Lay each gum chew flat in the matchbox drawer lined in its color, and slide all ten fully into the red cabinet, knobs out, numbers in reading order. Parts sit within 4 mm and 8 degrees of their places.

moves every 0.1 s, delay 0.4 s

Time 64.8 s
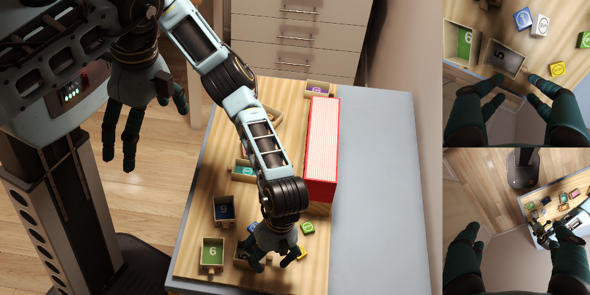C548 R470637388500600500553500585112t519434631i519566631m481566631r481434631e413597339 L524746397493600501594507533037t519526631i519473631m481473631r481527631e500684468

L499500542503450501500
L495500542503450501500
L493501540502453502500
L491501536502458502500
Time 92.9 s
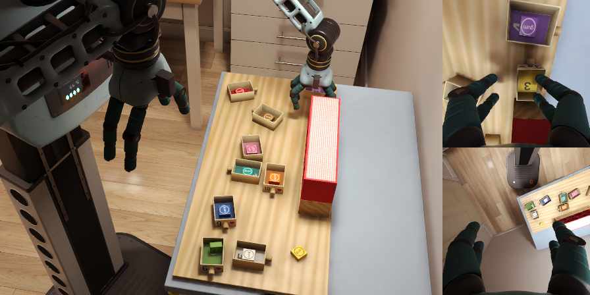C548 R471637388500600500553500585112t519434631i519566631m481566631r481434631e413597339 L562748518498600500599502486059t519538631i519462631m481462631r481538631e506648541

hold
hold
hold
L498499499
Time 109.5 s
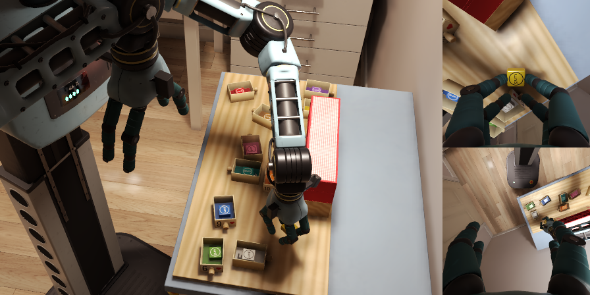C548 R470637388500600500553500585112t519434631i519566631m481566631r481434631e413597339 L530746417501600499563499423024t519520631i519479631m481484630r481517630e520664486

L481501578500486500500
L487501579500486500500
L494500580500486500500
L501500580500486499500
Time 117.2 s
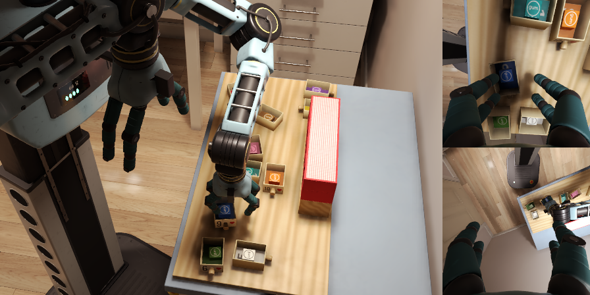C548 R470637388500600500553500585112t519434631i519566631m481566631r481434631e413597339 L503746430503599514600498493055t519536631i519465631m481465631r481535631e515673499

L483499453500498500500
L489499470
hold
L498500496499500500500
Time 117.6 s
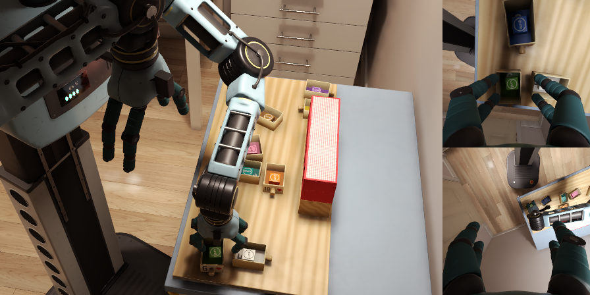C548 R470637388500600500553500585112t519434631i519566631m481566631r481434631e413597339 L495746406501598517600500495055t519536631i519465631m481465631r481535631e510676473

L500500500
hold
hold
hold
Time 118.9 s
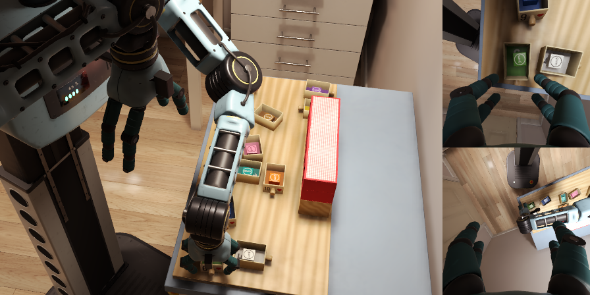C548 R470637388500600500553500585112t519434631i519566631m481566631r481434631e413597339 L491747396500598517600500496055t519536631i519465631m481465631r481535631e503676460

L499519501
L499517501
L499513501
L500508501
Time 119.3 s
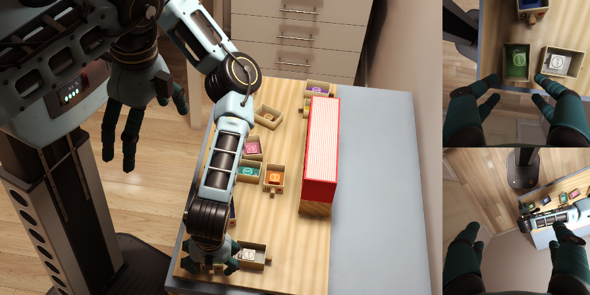C548 R470637388500600500553500585112t519434631i519566631m481566631r481434631e413597339 L491749396500598518600500496055t519536631i519465631m481465631r481535631e503676460

hold
hold
Lt500495499i500505500m500505500r500495500
hold
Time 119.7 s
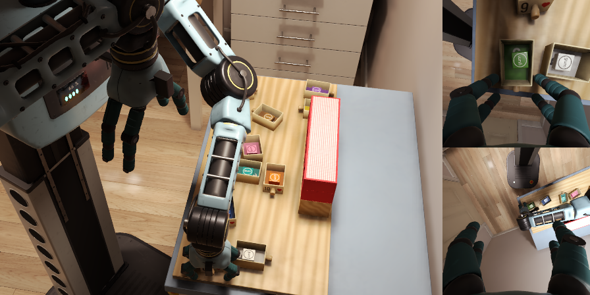C548 R470637388500600500553500585112t519434631i519566631m481566631r481434631e413597339 L491754396500598518600501496055t519536631i519465631m481465631r481535631e500678459

Lt500495500i500505500
Lt500499500i500501500m500505500r500496500
Lt500497500i500505499r500496500
Lt500495499i500509498m500507499r500493499
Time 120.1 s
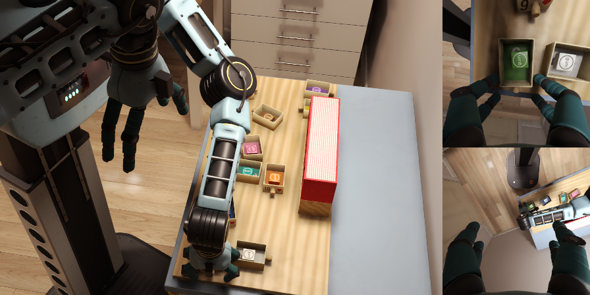C548 R470637388500600500553500585112t519434631i519566631m481566631r481434631e413597339 L491755396500598518600500496049t519532631i519467631m481467631r481532631e500678459

hold
Lt500493499i500510499m500506499r500493499
Lt500493499i500510499
hold
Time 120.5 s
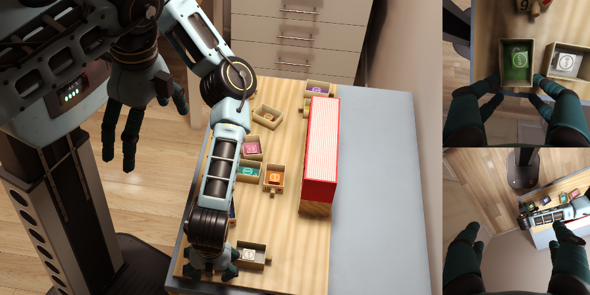C548 R470637388500600500553500585112t519434631i519566631m481566631r481434631e413597339 L491755396500598518600500496047t519531631i519469631m481472631r481528631e500678459

hold
hold
L499494502
L499487502
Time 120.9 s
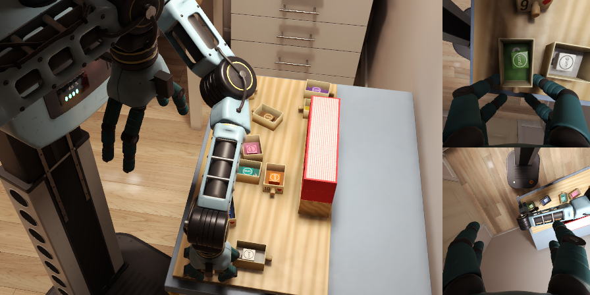C548 R470637388500600500553500585112t519434631i519566631m481566631r481434631e413597339 L491755396500598518600500496045t519530631i519469631m481478630r481521630e500678459

L499477502
L500471503500501500500
L503471511500504500500
L507476522500510500500
L514485540501518500500
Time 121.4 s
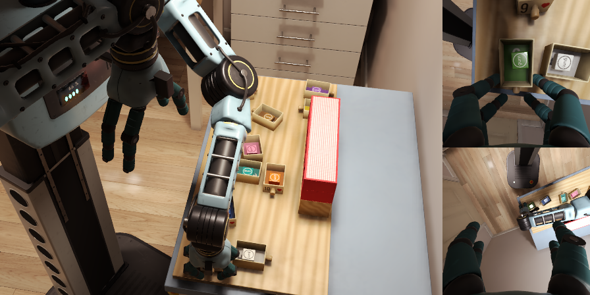C548 R470637388500600500553500585112t519434631i519566631m481566631r481434631e413597339 L491753396501598517600500496045t519530631i519469631m481478630r481521630e501678460

L519492556501526500500
L522496567502531500500
L522497570502532500500
L520497566502530500500
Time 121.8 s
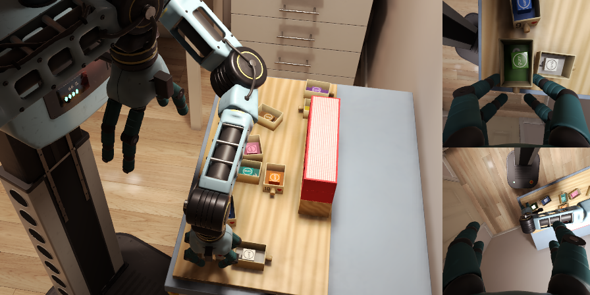C548 R470637388500600500553500585112t519434631i519566631m481566631r481434631e413597339 L493744400502599517599500489045t519530631i519469631m481478630r481521630e506675463

L517498561502527500500
L515499554502524500500
L514499549502522500500
L513499543501520500500
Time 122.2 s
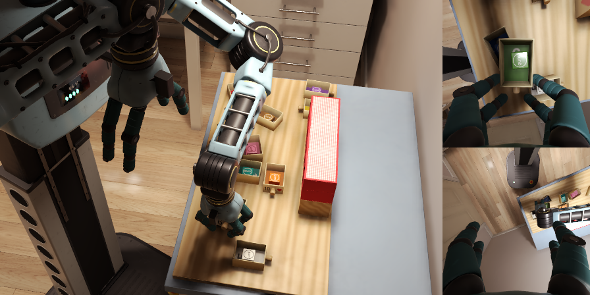C548 R470637388500600500553500585112t519434631i519566631m481566631r481434631e413597339 L501742422509598515589499454045t519530631i519469631m481478630r481521630e517671485

L512499540501518500500
L511499536501516499500
L510499534501515499500t500494499i500509498r500501500
L510498531501514499500
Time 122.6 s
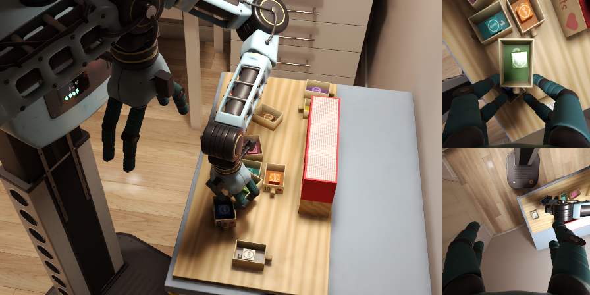C548 R470637388500600500553500585112t519434631i519566631m481566631r481434631e413597339 L505742437512598514576500435045t519530631i519469631m481478630r481521630e519667498

L509498530501513500500
L509498528501512500500i500510498
L508499527501512500500r500499500
L508499526501511500500
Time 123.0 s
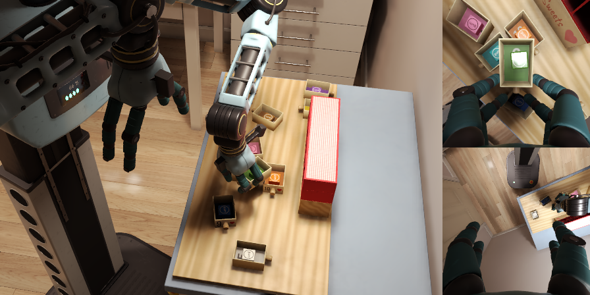C548 R470637388500600500553500585112t519434631i519566631m481566631r481434631e413597339 L509742449515598512563499422045t519530631i519469631m481478630r481521630e519662510

L508499525501511499500
L508499523500510499500
L508499523500510499500
L508499522500510500500
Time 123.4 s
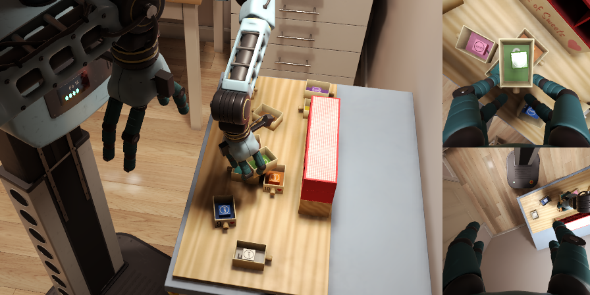C548 R470637388500600500553500585112t519434631i519566631m481566631r481434631e413597339 L512741459517598510550500413045t519530631i519469631m481478630r481521630e517657522

L507499522501510500500
L507499521501509500500
L507499521500509499500
L508499520500509499500
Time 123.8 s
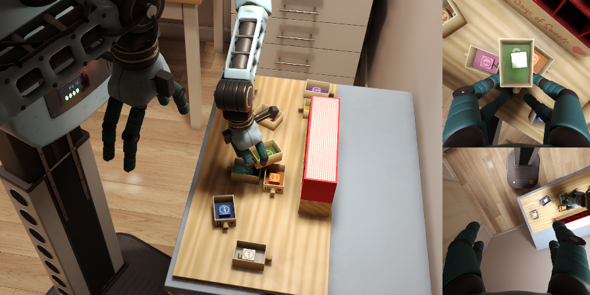C548 R470637388500600500553500585112t519434631i519566631m481566631r481434631e413597339 L515741466519598508539500408045t519530631i519469631m481478630r481521630e513653530

L507499520500509499500
L508498519500509500500
L508498519500508500500
L508498518500508500500
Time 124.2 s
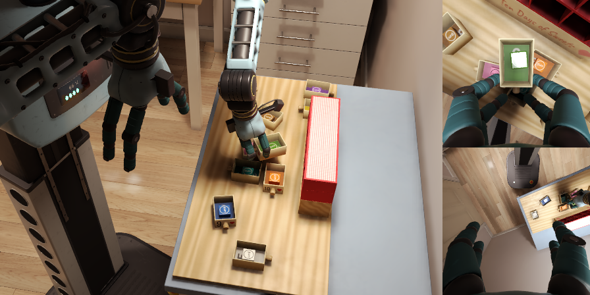C548 R470637388500600500553500585112t519434631i519566631m481566631r481434631e413597339 L518741472520598506531500405045t519530631i519469631m481478630r481521630e511650535

L508499518500508499500
L508499518500508499500
L508499518500508499500
L507499517500508500500
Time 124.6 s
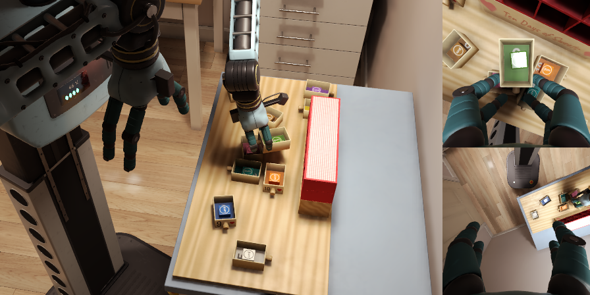C548 R470637388500600500553500585112t519434631i519566631m481566631r481434631e413597339 L520741479520598504521500402045t519530631i519469631m481478630r481521630e507647540

L507499517500508500500
L507499517500508500500
L508498518500508499500
L508498517500508499500
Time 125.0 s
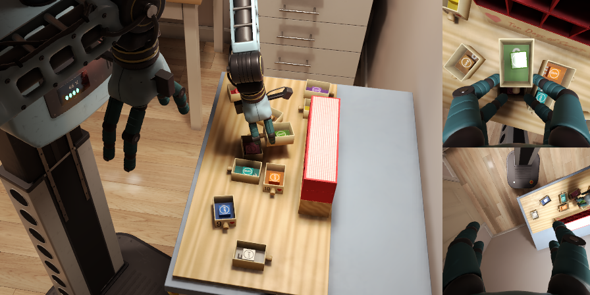C548 R470637388500600500553500585112t519434631i519566631m481566631r481434631e413597339 L523740484521598502512500401045t519530631i519469631m481478630r481521630e503644545

L508498517500508499500
L509499517500508499500
L509499517500508500500
L509499517501508500500
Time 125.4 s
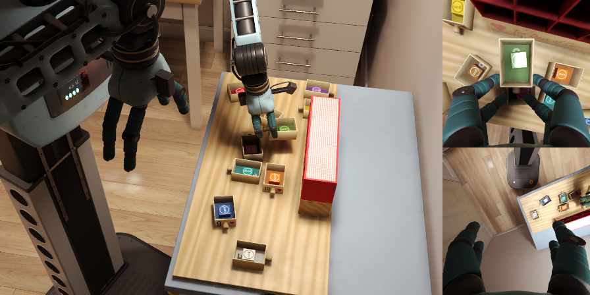C548 R470637388500600500553500585112t519434631i519566631m481566631r481434631e413597339 L526740491521598500502500400045t519530631i519469631m481478630r481521630e498640549

L508498516501508499500
L505499511
L502499507500503499500
hold
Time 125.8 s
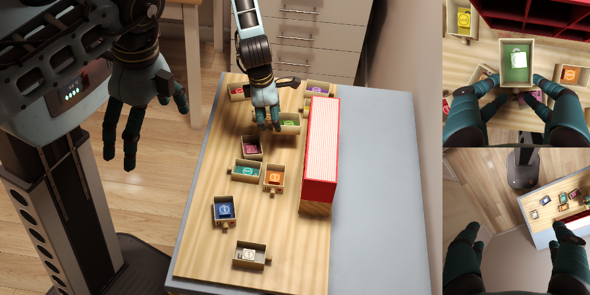C548 R470637388500600500553500585112t519434631i519566631m481566631r481434631e413597339 L529740496521598498494500400045t519530631i519469631m481478630r481521630e495638551

hold
L499499500
hold
L500499501500501500500
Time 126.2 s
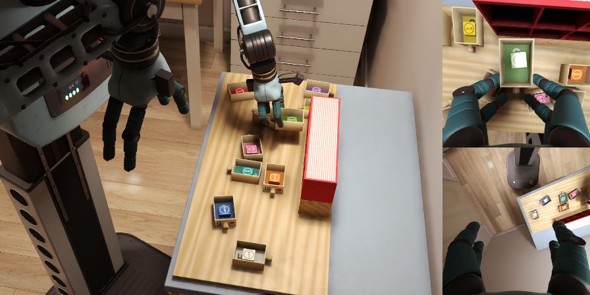C548 R470637388500600500553500585112t519434631i519566631m481566631r481434631e413597339 L531740499522598497488500401045t519530631i519469631m481478630r481521630e493636552

L502499504500503500500
L503499506500504500500
L503499507500504500500
L502499506
L501499504
hold
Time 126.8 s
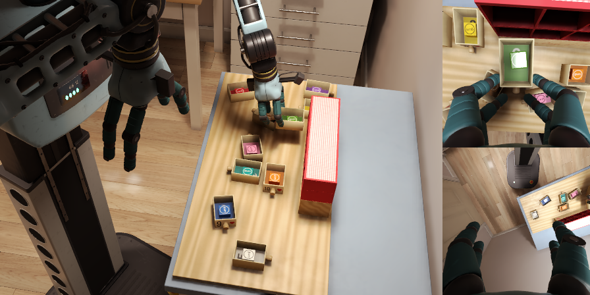C548 R470637388500600500553500585112t519434631i519566631m481566631r481434631e413597339 L532740500522598497486500401045t519530631i519469631m481478630r481521630e492636553

hold
hold
hold
hold
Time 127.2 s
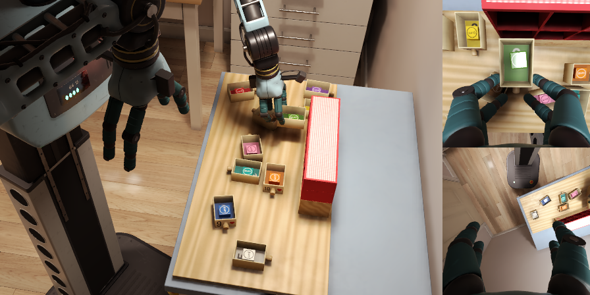C548 R470637388500600500553500585112t519434631i519566631m481566631r481434631e413597339 L533740502521598496483500401045t519530631i519469631m481478630r481521630e492635553

L498499498
hold
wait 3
L497499500
L494498501
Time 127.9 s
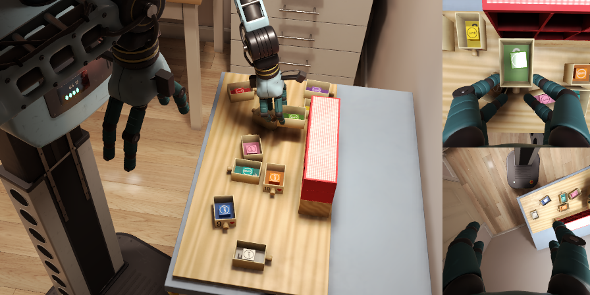C548 R470637388500600500553500585112t519434631i519566631m481566631r481434631e413597339 L533740502522598496483500401045t519530631i519469631m481478630r481521630e492635553

L488497502500500499500
L483496503e489497507
L479495503499500498500
L478495503
L481496502
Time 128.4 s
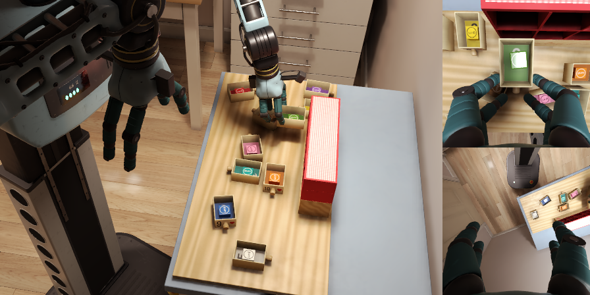C548 R470637388500600500553500585112t519434631i519566631m481566631r481434631e413597339 L532740502522598496483500401045t519530631i519469631m481478630r481521630e492635553

L487498502500500499500
L493500502497500497500
L496501502494500495500
L497502501492500493500
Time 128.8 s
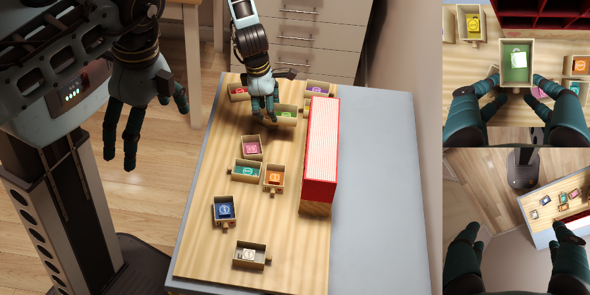C548 R470637388500600500553500585112t519434631i519566631m481566631r481434631e413597339 L527739503523597496483500401045t519530631i519469631m481478630r481521630e488634555

L497503501491500493500
L497503502491500492500
L497502502490500493500
L498501505491500493500e473507510
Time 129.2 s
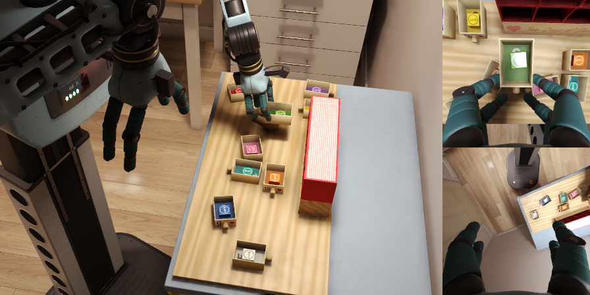C548 R470637388500600500553500585112t519434631i519566631m481566631r481434631e413597340 L524739503527596492483497402045t519530631i519469631m481478630r481521630e484632557

Re500498500 L498502503490500493500e462517512
Re500498500 L498503501490500492500e454525512
L496504498490500493500e458526508
L497502497496500497500e476517504
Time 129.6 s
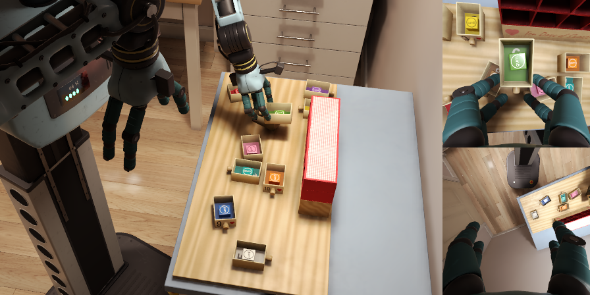C548 R470637388500600500553500585112t519434631i519566631m481566631r481434631e413597340 L524740504534593484483489402045t519530631i519469631m481478630r481521630e482631558

L498499498502500502500
L500497498507500505500
L500496498509500507500
L500496498509500507500
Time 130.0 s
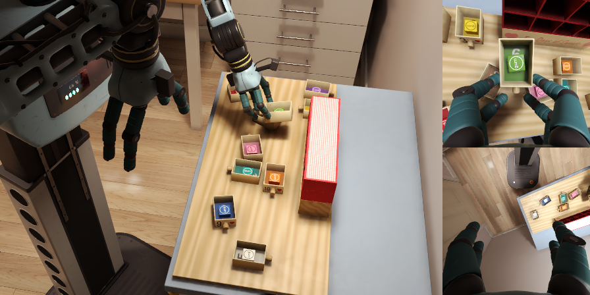C548 R470637388500600500553500585112t519434631i519566631m481566631r481434631e413597339 L524740504541587474482480404045t519530631i519469631m481478630r481521630e469637561

L499495498510500507500
L499495498510500507500
L500495498510500507500
L500496498510500507500
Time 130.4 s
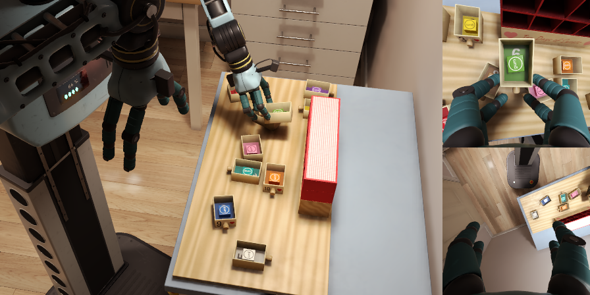C548 R470637388500600500553500585112t519434631i519566631m481566631r481434631e413597339 L524740504537590479482485403045t519530631i519469631m481478630r481521630e472638560

L500496497509500507500
L500497498507501505500e517499495
hold
L499498500501500501500
